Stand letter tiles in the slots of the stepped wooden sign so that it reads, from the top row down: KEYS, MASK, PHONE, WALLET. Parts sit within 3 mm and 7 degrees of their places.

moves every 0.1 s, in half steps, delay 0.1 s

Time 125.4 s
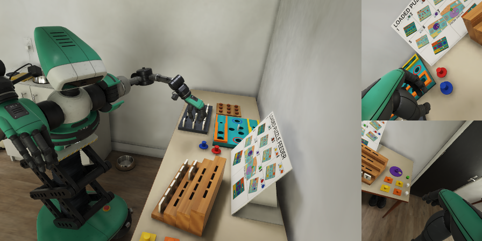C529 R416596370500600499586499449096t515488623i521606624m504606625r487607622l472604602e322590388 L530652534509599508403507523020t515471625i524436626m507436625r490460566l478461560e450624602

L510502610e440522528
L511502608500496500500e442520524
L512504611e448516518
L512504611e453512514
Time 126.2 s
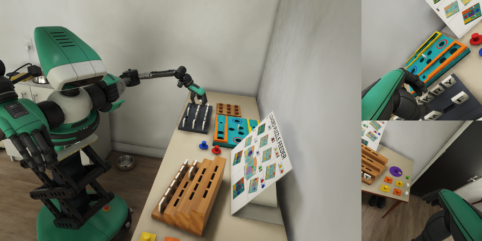C529 R416596370500600499586499449096t515488623i521606624m504606625r487607622l472604602e322590388 L535654581509599508402507520020t515471625i524436626m507436625r490460566l478461560e430631609

L509520596
L508536578
L504548549e490510501
L501550522e493512500
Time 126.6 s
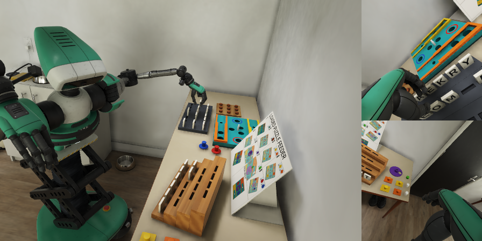C529 R416596371500600499586499449096t515488623i521606624m504606625r487607622l472604602e322590388 L536661598508599508402506519020t515471625i524436626m507436625r490460566l478461560e427631609

L501532505
hold
hold
hold
hold
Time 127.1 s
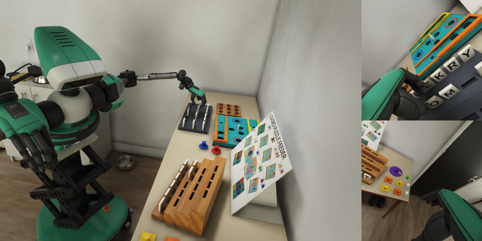C529 R416596370500600499586499449096t515488623i521606624m504606625r487607622l472604602e322590388 L536665599509599509402507519020t515471625i524436626m507436625r490460566l478461560e427632609

L500510500
L500520500498498499500
L500524500
L500524500t500497500i500504500m500503500
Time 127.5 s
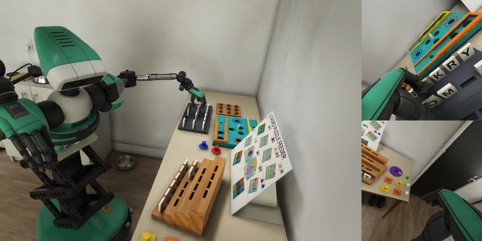C529 R416596370500600499586499449096t515488623i521606624m504606625r487607622l472604602e322590388 L536669599509599508402507518020t515471625i524436626m507436625r490460566l478461560e426632609

L500524500t500494500i500506500m500505500
L500524500i500507500
L500518500t500495500i500507500m500505500
L500508500t500495500i500507500m500505500
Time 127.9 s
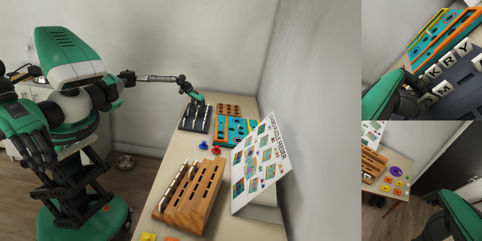C529 R416596370500600499586499449096t515488623i521606624m504606625r487607622l472604602e322590388 L537673599509599508402507518008t515465625i524443626m507441625r490460566l478461560e426632609

L500504500t500495500i500506499m500505500
Lt500498500i499504499m500501500
L500502500t501493497i499505498m499502498r500500499l501499499
Lt501487495i498507497m499504497r500500497l501500498
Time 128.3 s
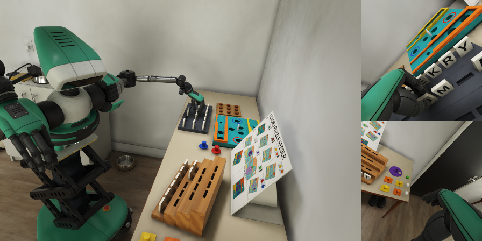C529 R416596370500600499586499449096t515488623i521606624m504606625r487607622l472604602e322590388 L537674599509599508402507518005t515465625i524446626m507444625r490460566l479461560e426632609

Lt502483494i498509497m499506497l501500497
Lr500500497l501500497
Lt502485495i497509497r500500497
Li497509496r500500497l500500498
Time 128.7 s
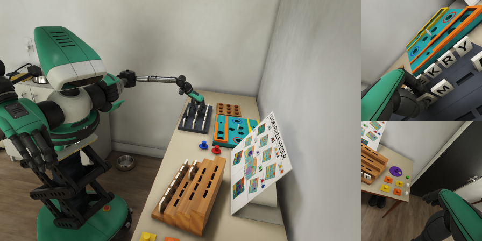C529 R416596370500600499586499449096t515488623i521606624m504606625r487607622l472604602e322590388 L537674599509599508402507518003t515463624i524446626m506444625r490460562l479461556e426632609

L500496500r500500497l500500498
L500478500
L500454500r500499497l500499498
L500426493e513500498
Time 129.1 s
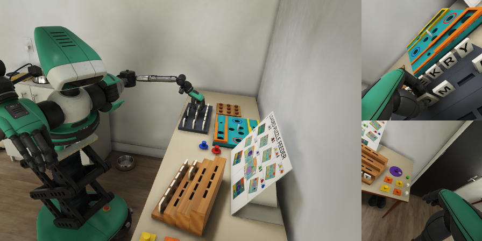C529 R416596371500600499586499449096t515488623i521606624m504606625r487607622l472604602e322590388 L537669599509599508402507518003t515463624i524446626m506444625r490460559l479461554e426632609

L498410483
L495422458r500499498l500499498
L492448430
L489472408500502500500
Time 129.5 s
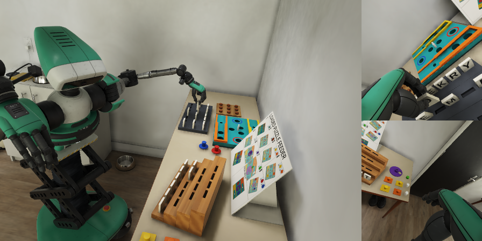C529 R416596371500600499586499449096t515488623i521606624m504606625r487607622l472604602e322590388 L536654590509599508402508518003t515463624i524446626m506444625r490458557l478459551e429631609

L486486397r499499499l500499499e518496497
L484492391500504500500e521498496
L485492390e529492494
L485494390499504502500e541488489
